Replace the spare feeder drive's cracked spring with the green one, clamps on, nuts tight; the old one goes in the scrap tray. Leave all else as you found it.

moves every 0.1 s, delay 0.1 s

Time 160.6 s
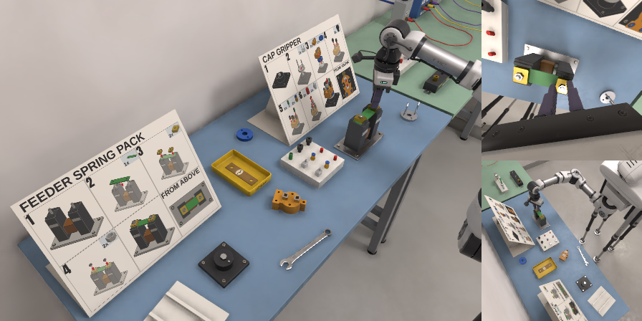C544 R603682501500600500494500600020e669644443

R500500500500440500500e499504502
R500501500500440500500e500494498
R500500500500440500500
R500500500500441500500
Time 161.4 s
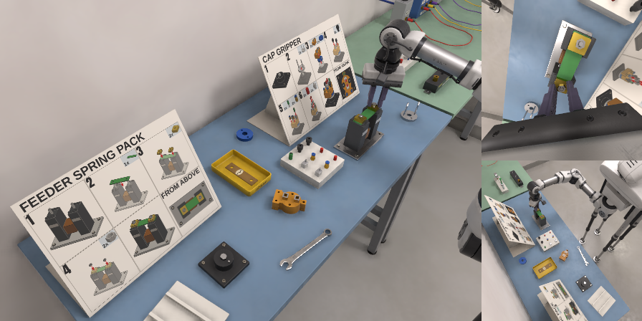C544 R603683501500600500400500492020e669644443

R500500500500480500500
hold
hold
R500500500500500500500
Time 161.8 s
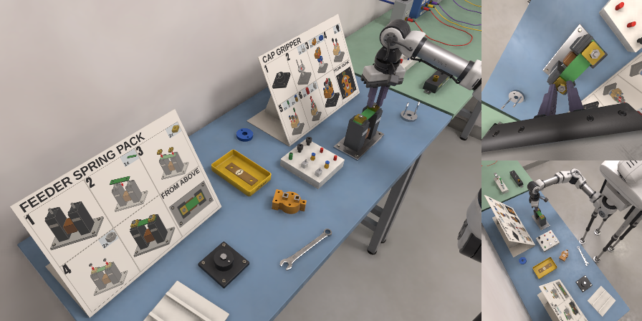C544 R603682502500600500402500482020e669645443

hold
hold
R500500500500500500480
hold
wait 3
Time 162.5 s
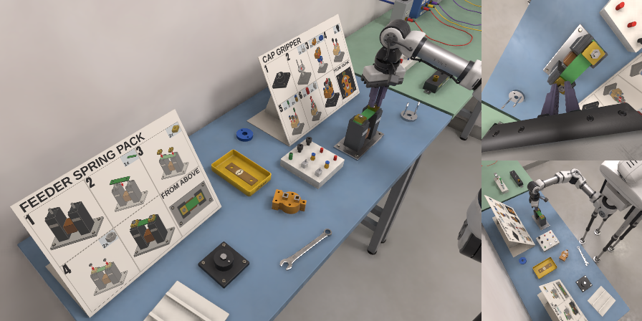C544 R604683502500600500402500482012e669645443

hold
R500500500500503500500
R500500500500518500500
R500500500500536500500
R500500500500550500500
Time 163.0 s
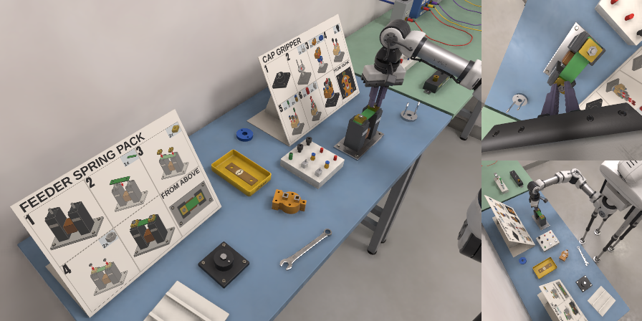C544 R603683502500600500401500514012e669644443

R500500500500557500500
R500501500500559500500
R500501500499560500500e499486495
R500501500499560500500
